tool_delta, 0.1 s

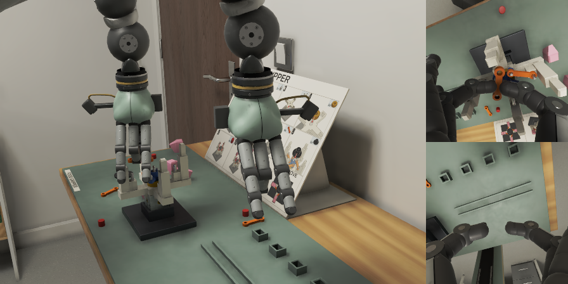R 53 297 656, 1 100 0, 18 0 -98, 20, tips 0 -20 129, 23 101 131, 0 18 130, -23 102 129. L -159 325 864, 0 100 1, -2 -1 100, 2, tips 0 12 129, 23 -79 145, 0 -8 131, -23 -84 143. Base. Camera 479, -1 32 95, 100 4 0

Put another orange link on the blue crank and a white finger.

R501501501500500500499t500500500i500502499m500500500r500500500 L499500508500500500498t500495497i500500500m500508495r500494496 B500500500
